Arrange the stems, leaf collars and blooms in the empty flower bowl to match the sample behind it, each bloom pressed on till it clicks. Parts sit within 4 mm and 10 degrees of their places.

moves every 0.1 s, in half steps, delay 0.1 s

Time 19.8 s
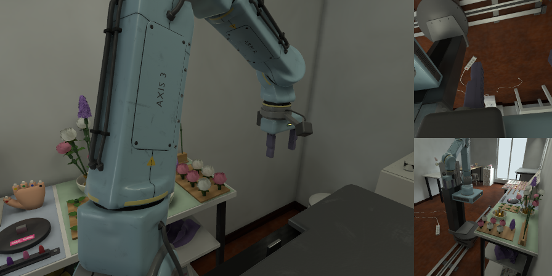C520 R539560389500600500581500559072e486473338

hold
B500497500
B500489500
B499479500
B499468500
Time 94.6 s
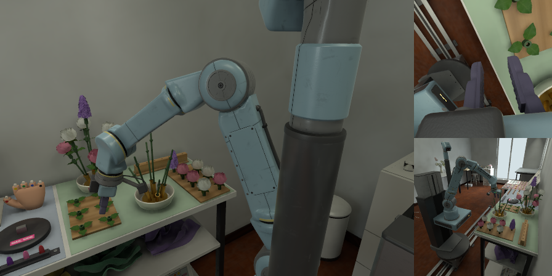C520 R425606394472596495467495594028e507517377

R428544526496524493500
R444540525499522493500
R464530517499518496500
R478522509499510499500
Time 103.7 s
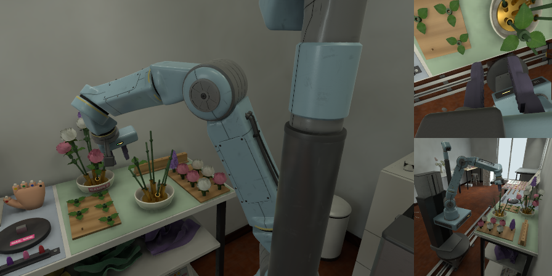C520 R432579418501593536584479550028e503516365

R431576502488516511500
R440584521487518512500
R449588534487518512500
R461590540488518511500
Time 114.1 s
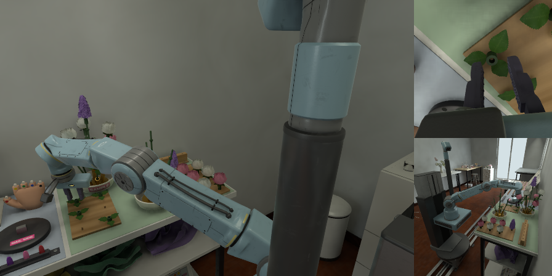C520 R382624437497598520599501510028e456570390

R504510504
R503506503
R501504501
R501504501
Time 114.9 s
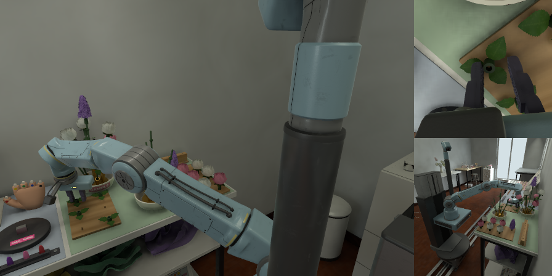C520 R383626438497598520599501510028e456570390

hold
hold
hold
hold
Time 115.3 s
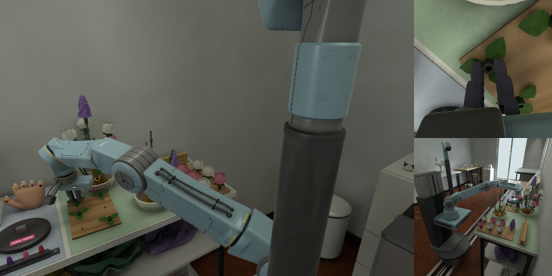C520 R383626438497598520599501510013e456570390

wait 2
R500484500
R501468499
R512452492499496499500
R523442484497492497500
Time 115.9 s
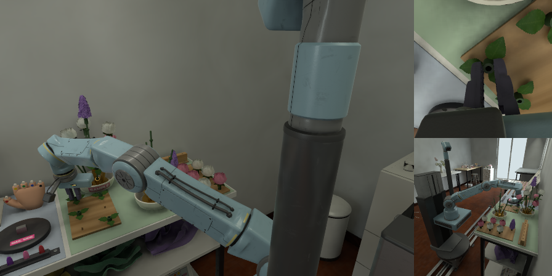C520 R383623438497598520599501510013e457569390

R545430475496488498500
R560426468493482498500
R570426470493478498500
R571430477492476497500
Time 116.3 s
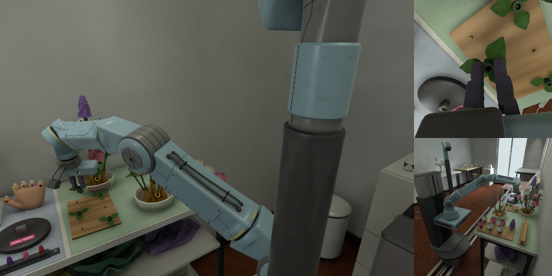C520 R392608433496598517598501520013e465552386

R574430485492474497500
R575430493492470497500
R576432500490468498500
R576434508490468498500
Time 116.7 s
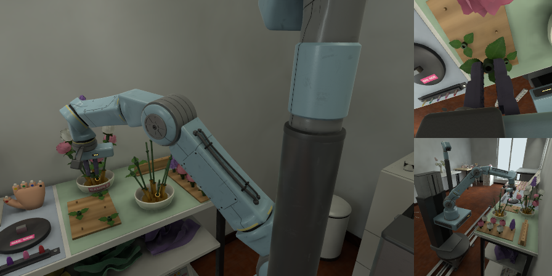C520 R408593429495599511592501539013e481534383

R571442521490470498500
R570444531490468498500
R565450540490466501500
R562454549490466504500
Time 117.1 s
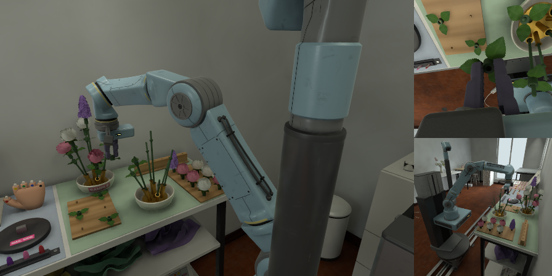C520 R424580433494600502580504560013e494526386

R556462560490468504500
R552470570491468503500
R543480578493468504500
R536488579493472504500
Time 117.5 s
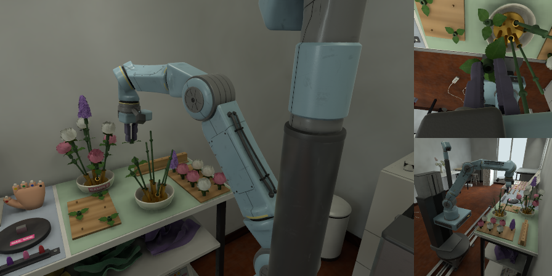C520 R435571444492599494564510576013e501525394

R523500566494480503500
R513508546497486503500
R506514521
R504518504
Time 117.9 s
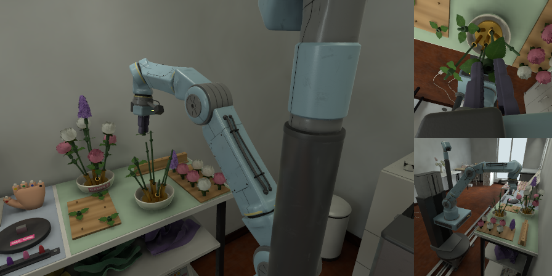C520 R442570460491599488548515586013e500532406

R503512497
hold
hold
R499500499
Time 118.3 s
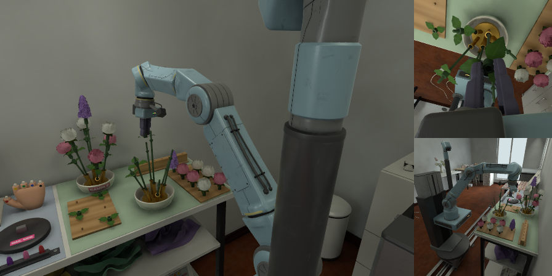C520 R443572461490599488547515587013e501532406

hold
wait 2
R497500500
hold
hold
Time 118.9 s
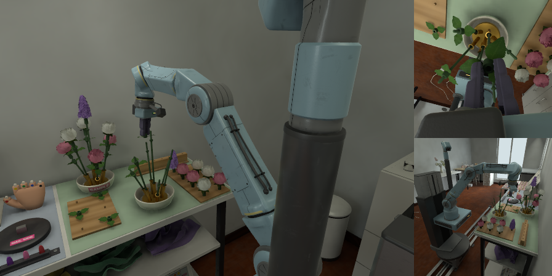C520 R443572460490599488548515587013e501532406

hold
R501510499
R503518497
R503518494501500501500
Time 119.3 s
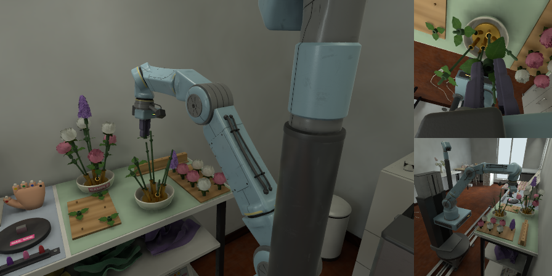C520 R443574460490599488548515587013e501532406

R502514496
R503512497
R501512499
hold
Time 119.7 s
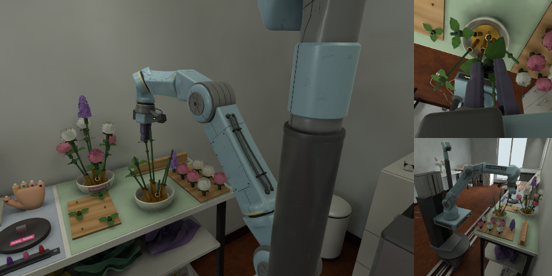C520 R443577459490599488547515587013e502530404

hold
hold
R502514496
R503526494
R503524494
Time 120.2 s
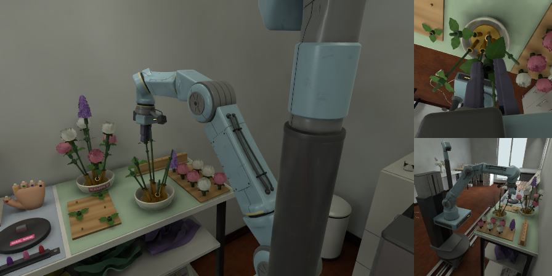C520 R443579459490599489547515587013e503530404

R502518496
R502514496
R500510497
R501508499
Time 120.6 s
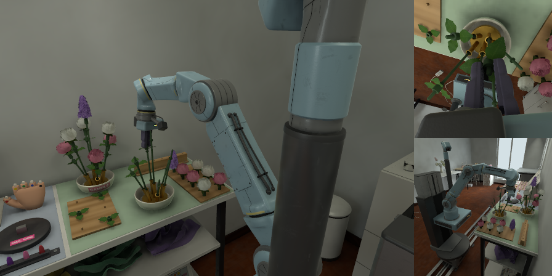C520 R444583458490599489547515587013e503529403

R501504499500498500515
R501502499
R500502500
hold
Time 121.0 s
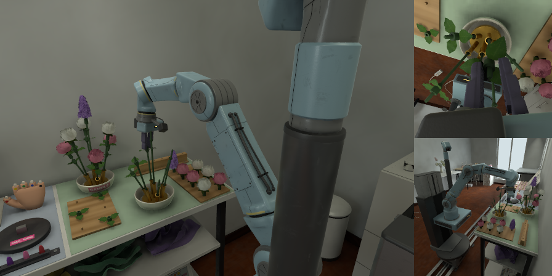C520 R444584458490599488547515587024e503529403

hold
R497498497
R496496496
hold
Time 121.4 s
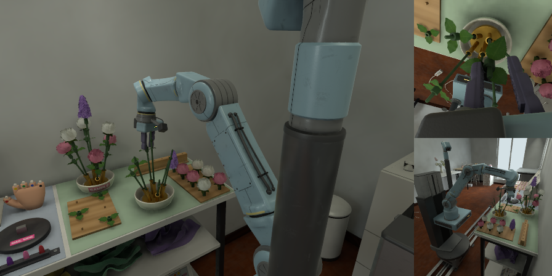C520 R443584457490599488547515587028e503529403

R499498499
hold
hold
R503482503
R504464504
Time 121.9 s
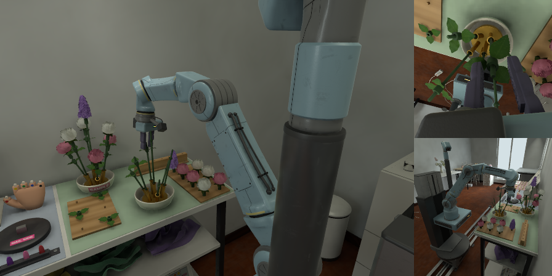C520 R443583457490599488547515587028e503529403

R507458504
R510464505501498501500
R531482504504490504500
R554502502505484506533
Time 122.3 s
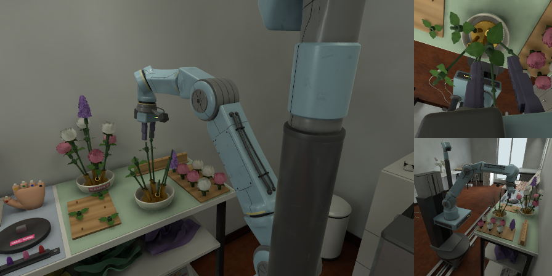C520 R445575458489599489545514588028e504528403

R575524501507482507500
R586540499508482509500
R592548499510482507500
R591554500510482507500
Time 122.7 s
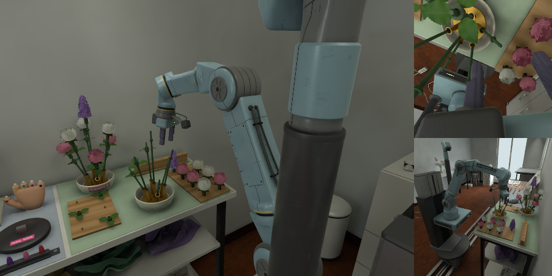C520 R462581458485599493532511594060e516521397

R588560500508482506500
R585564500510484505500
R576566500510484505500
R571566499508484506500
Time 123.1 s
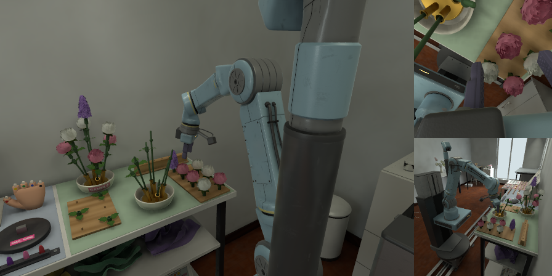C520 R481595458481598498519506598061e526516393

R558560500507484504500
R537548498508488503500
R513536499507492502500
R500524500
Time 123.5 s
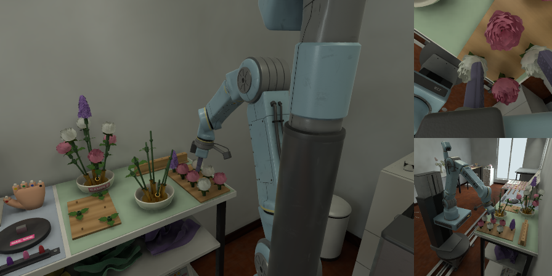C520 R491607458478597502508500600061e531515393

R496514501
hold
hold
R491514503
